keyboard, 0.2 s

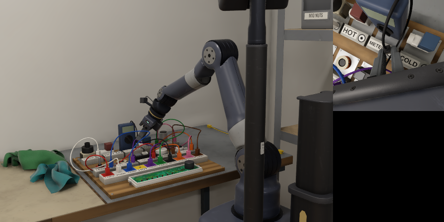R -124 464 1572, -54 82 20, 34 0 94, 13. Base. Camera 547, -1 22 98, 100 3 0

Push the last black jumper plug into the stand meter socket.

> f4 x13
